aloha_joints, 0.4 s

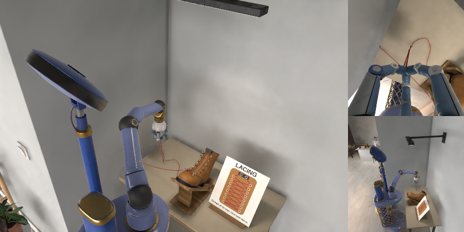R joints -59 53 -51 72 40 72 97, 539 299 1010, 0 0 -100, 3 -100 0, 0, tips 0 -7 134, 5 4 134, -6 4 135. Torso joints 589. Base. Camera -517 -618 2174, 65 50 -57, 62 -79 2
[-1.035, 0.928, -0.886, 1.263, 0.705, 1.263, 1.696, 0.00, 0.000, -0.007, 0.134, 0.005, 0.004, 0.134, -0.006, 0.004, 0.135, 0.589, 0.000, 0.000, 0.000]

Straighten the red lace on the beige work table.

[-1.018, 0.940, -0.882, 1.260, 0.705, 1.249, 1.682, 0.00, 0.000, -0.001, 0.131, -0.001, -0.001, 0.129, 0.002, -0.001, 0.129, 0.589, 0.000, 0.000, 0.000]
